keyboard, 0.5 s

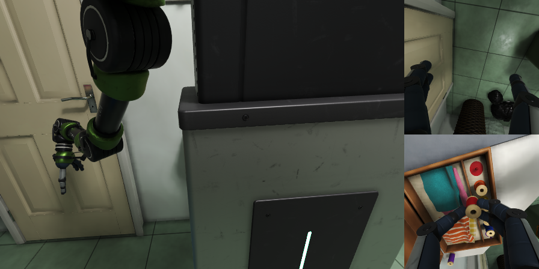R 195 305 925, -1 100 1, -11 1 -99, 16, tips 0 -17 145, 12 17 146, -12 17 146. L -611 497 721, -11 99 11, 10 12 -99, 126, tips 0 75 145, 12 -74 147, -12 -74 147. Base. Camera 1200, -1 39 92, 100 4 0

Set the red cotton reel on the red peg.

R> d40 f20 s16 q1 x15
